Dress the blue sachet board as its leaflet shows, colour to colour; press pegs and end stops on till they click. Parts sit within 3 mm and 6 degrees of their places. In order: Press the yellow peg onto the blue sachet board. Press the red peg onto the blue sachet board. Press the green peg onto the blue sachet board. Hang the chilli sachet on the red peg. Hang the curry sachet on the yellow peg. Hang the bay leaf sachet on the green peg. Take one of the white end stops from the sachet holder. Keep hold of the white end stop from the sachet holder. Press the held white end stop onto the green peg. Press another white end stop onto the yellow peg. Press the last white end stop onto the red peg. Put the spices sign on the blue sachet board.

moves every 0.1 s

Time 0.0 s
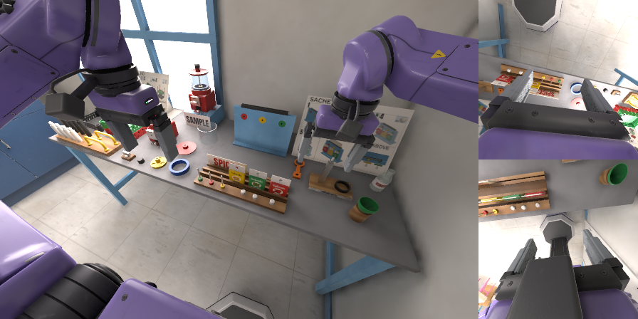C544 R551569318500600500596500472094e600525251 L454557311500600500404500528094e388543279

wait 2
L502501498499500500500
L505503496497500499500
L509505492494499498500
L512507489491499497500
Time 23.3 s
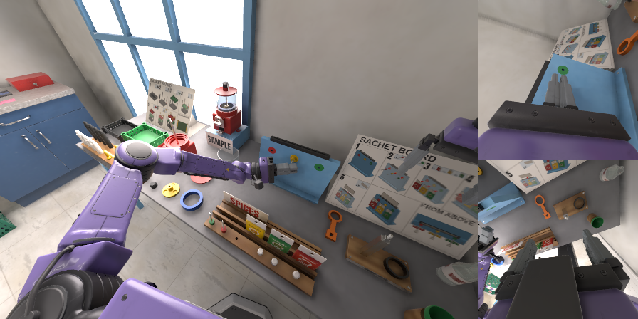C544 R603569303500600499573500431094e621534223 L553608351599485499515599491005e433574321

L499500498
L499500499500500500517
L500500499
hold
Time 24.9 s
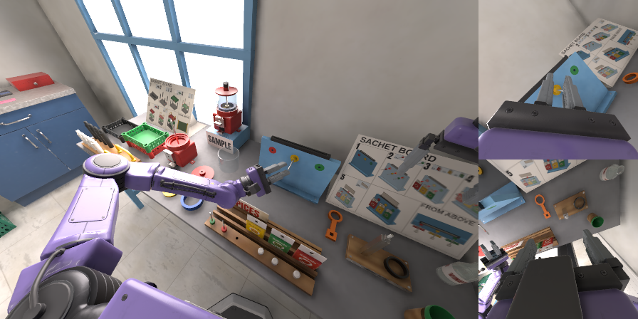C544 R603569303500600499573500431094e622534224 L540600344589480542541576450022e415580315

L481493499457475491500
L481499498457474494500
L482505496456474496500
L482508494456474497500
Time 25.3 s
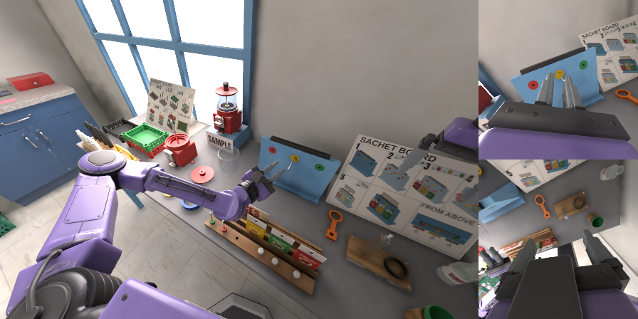C544 R603569303500600499573500431094e622534224 L534599343571502571564542435022e414577315

L482511492456475498500
L480511491456475499500
L476512487457477503500
L470513482458480507500
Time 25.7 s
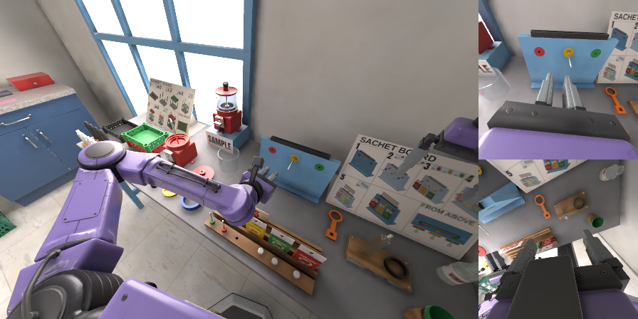C544 R603569303500600499573500431094e621534224 L527603339550540577581509443022e419571317

L461515475459486514500
L453516469459491518500
L447516464459495522500
L444515461459498524500
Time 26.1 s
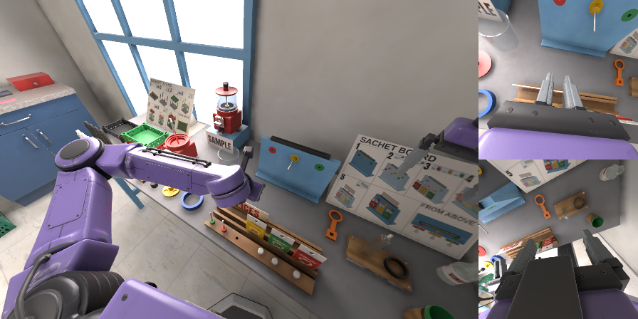C544 R603569303500600500573500431094e622534224 L511609328530580552586500450022e413567314

L443516460459499525500
L445519460459499525500e484500492
L449527461461499524500e491507496
L456536463464499522500
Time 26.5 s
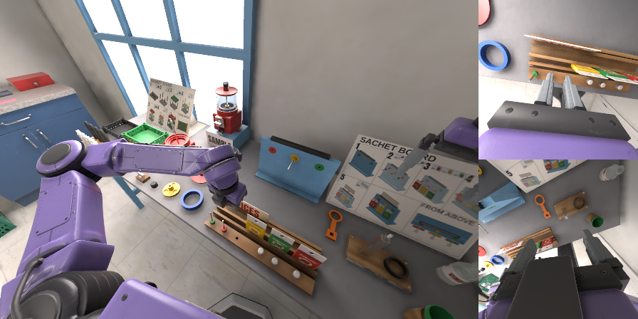C544 R603569303500600500573500431094e622534224 L493617314506599509586500449022e407566310

L467537471471499518500
L478533479479499513500
L488521489489500508500
hold
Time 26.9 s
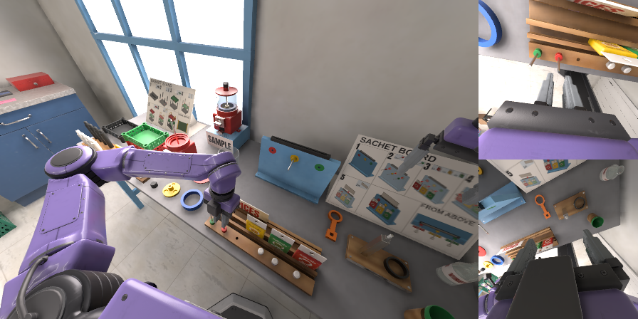C544 R603569303500600500573500431094e622534224 L486627306492599485586500450022e407570311

L498503499499500501500
L500500500
hold
R500500500 L500500501
L500504502
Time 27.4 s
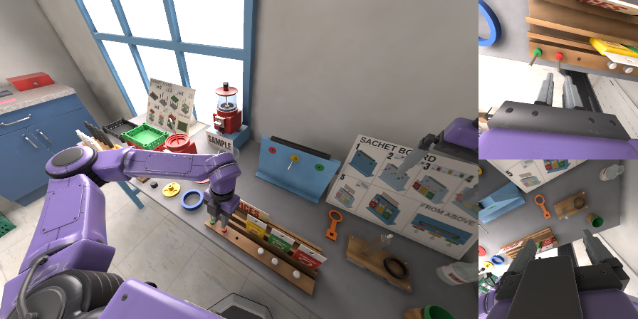C544 R603569303500600500573500431094e622534224 L486627306492598485586500450022e407571311

L500509503
L501520504
L501531503
L500537502
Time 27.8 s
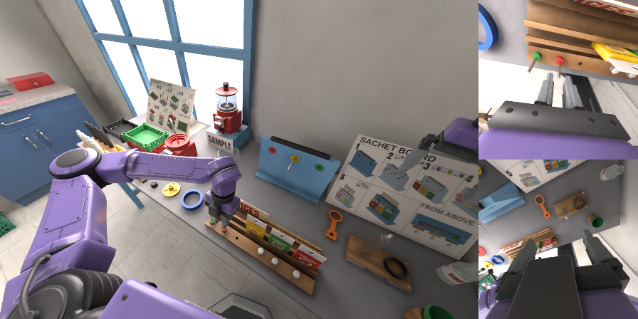C544 R603569303500600500573500431094e622534224 L486633308491598485586500450022e407573312

L500537501
L500529500
L500520500
hold
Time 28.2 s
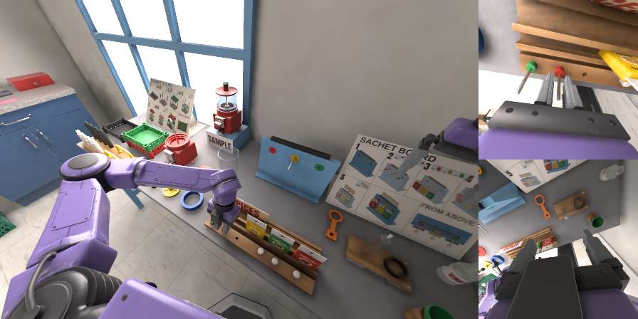C544 R603569303500600500573500431094e622534224 L486644308491598484586500450022e408577312

hold
hold
L500500500500500500478
hold
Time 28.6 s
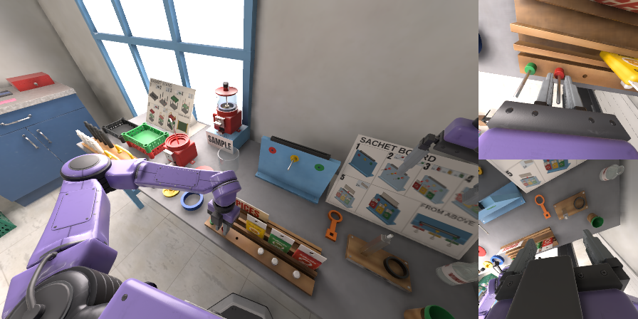C544 R603569303500600500573500431094e622534224 L486645308492598485586500450013e408577312

hold
hold
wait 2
L500495500
L500489500
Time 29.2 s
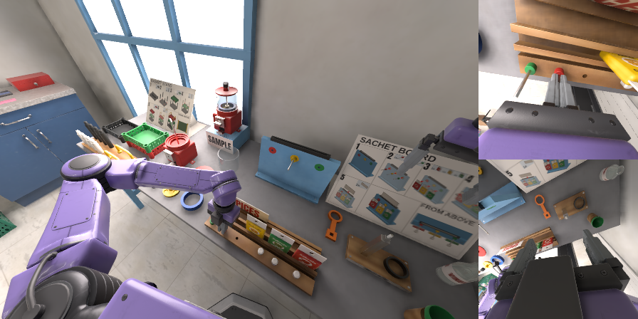C544 R603569303500600500573500431094e622534224 L486644308492598485586500450005e408577312

L500475500502500499500
L501461501505500497500
L503444503510500494500e488480492
L505434505515500491500e488478490
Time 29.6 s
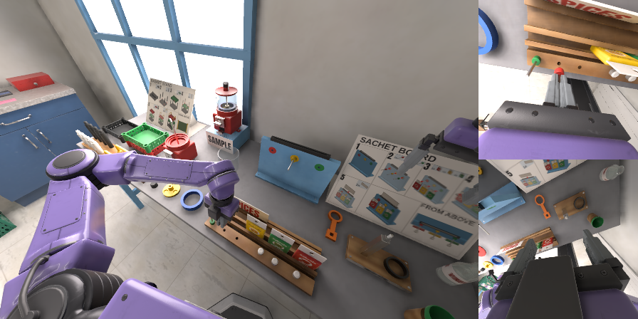C544 R603569303500600499573500431094e622534224 L487630308496600492586500450005e406573310

L510435511519500489500
L515444518523500487500
L523462530526500485500
L529476539528500483500
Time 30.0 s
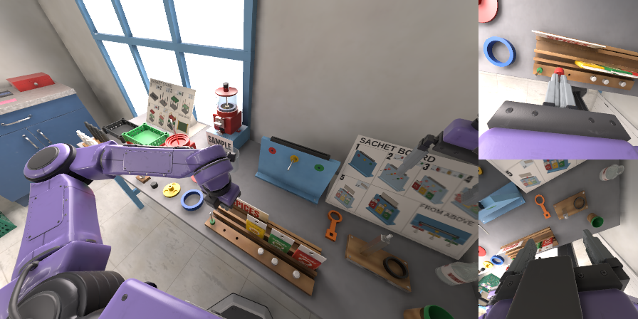C544 R603569303500600500573500431094e622534224 L492613316511597520587501450005e403566308

L535489546530500481500
L538495550531500480500
L540498552533500479500
L540498553533500479500
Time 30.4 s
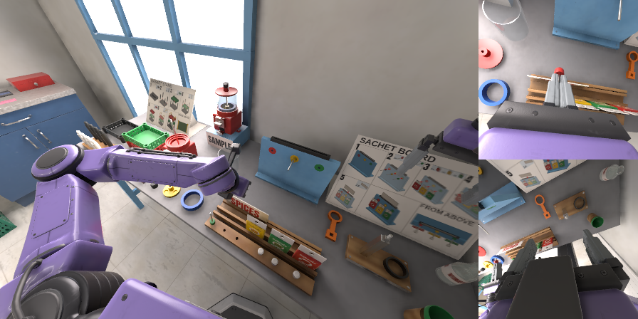C544 R603569303500600500573500431094e622534224 L504610333530580553587500450005e404568309

L540499553533500480500e512523510
L539501552533500480500
L539503553533500480500
L538505552532501480500
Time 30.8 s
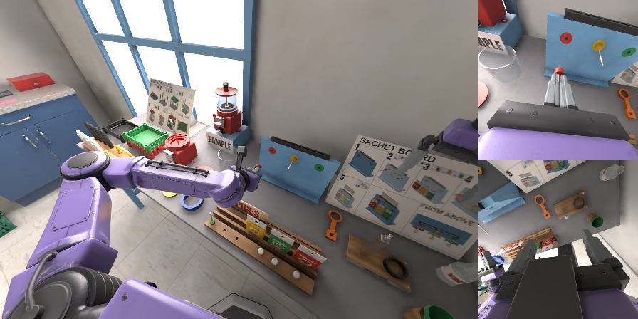C544 R603569303500600500573500431094e622534224 L517610352544546577587500451005e409576313

L535506547528501483500
L529506540522501487500
L521505528514501492500
L513503519508501496500
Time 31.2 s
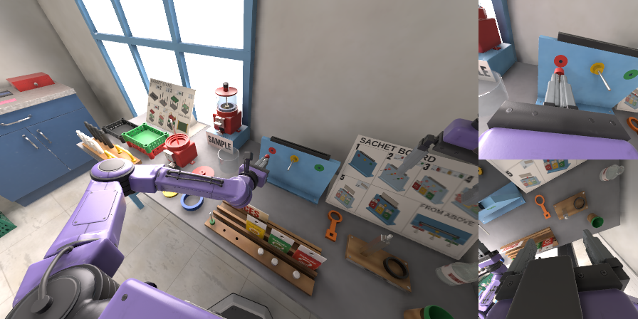C544 R603569303500600500573500431094e622534223 L526612365549519585587500450005e417585316

L507502509
L502501504
hold
hold
L502500502
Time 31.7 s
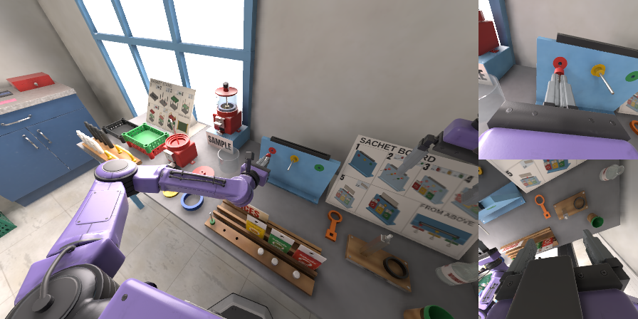C544 R603569303500600500573500431094e622534224 L528612366549517585586500450005e418586316

L504500505
L506500509
L508500511499500499500
L508500512
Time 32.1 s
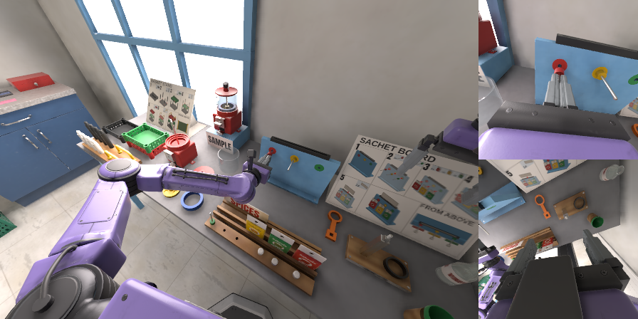C544 R603569303500600500573500431094e622534224 L530612370549518585587500450005e420586317

L507500511
L506500510500501500500
L506501509
L507501511
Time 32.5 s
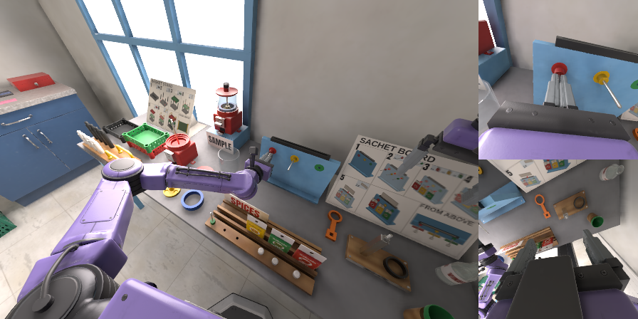C544 R603569303500600500573500431094e622534224 L532612373550517585586499449005e422586318

L507501512
L507501512
L508501513
L507501512
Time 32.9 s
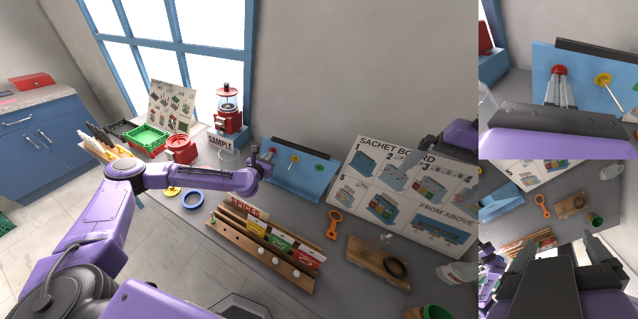C544 R603569303500600500573500431094e623534225 L533612375550517585586499449005e424586319

L505501509
L503501506
L501501503
L500501500
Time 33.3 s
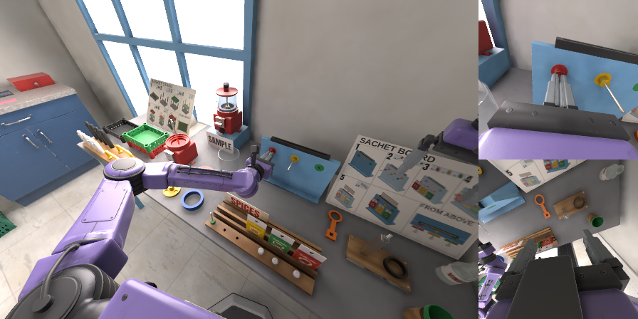C544 R603569303500600500573500431094e622534224 L532612374550517585586499449005e423586319

L499501498
hold
hold
L499501498
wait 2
R499500500 L500501499500500500517
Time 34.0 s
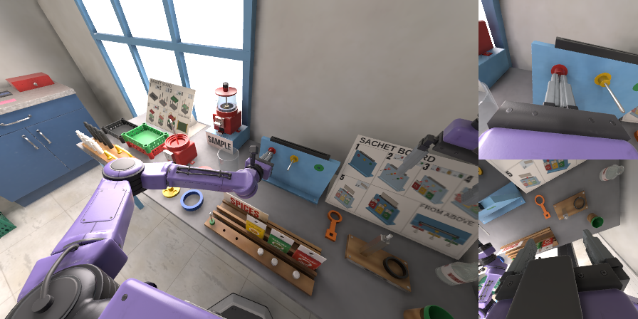C544 R603569303500600499573500431094e622534224 L532612373550517585586499449005e422586318

L500501500
L498498497
L495497492499500501500
R501500499 L488493480495500504500e485493496
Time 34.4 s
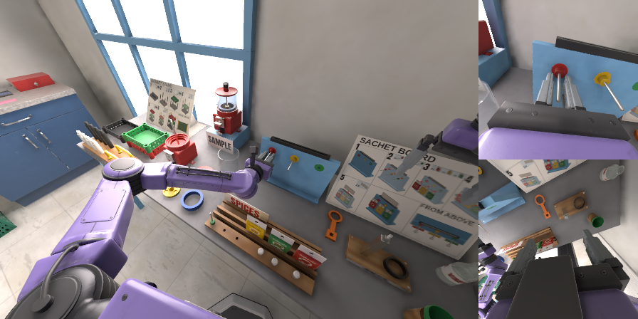C544 R603569303500600500573500431094e622534224 L531612372550517585586499449022e422586318

L479490469489500507500
R500499499 L468489458480500512500
L460491453473500516500
L454497451468500520500
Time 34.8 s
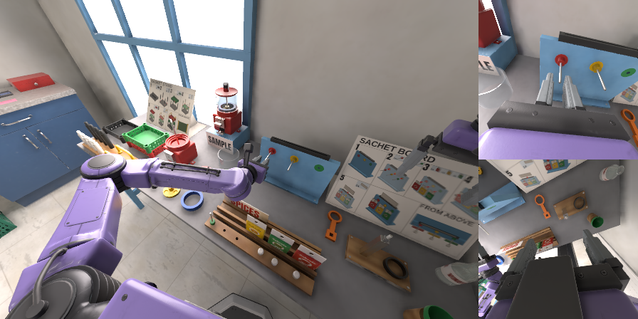C544 R603570303500600500573500431094e622535224 L522609360547538580586499449022e413579315

L450503451466500521500
L447508452466500522500
L445510453466500521500
L444510453465500522500e477489483
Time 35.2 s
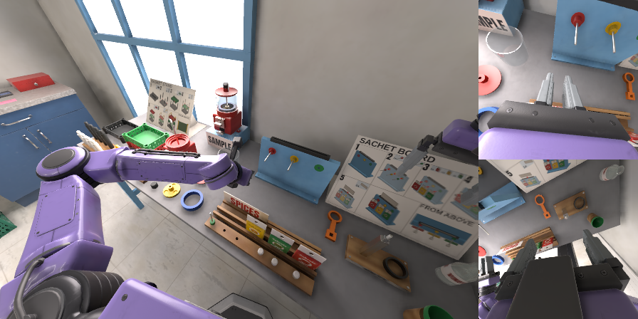C544 R603570303500600499573500431094e622535224 L505611344533575557586500450022e403569308

L444510453465500521500
L445511452465500521500
L447515453465500521500
L451524455466500521500
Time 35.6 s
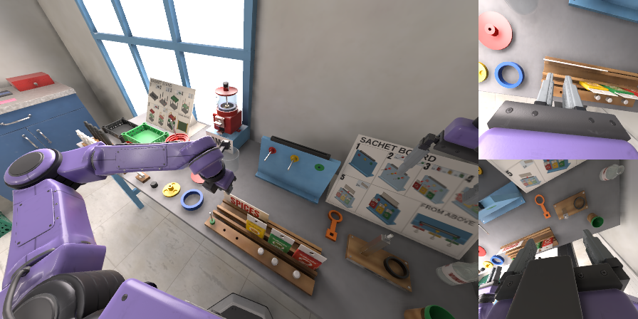C544 R603569303500600499573500431094e622534224 L487614327514596522586499450022e397567303

L457533460467500520500
L468536469473500517500
L478532478480500513500
L489520488489500508500
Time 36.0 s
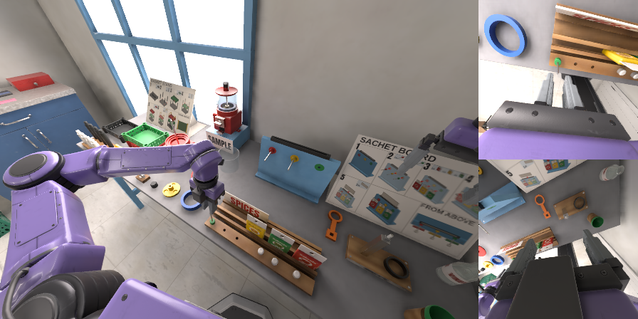C544 R603569303500600500573500431094e622534224 L475625316494599489586499450022e397568303

L495509494
hold
hold
hold
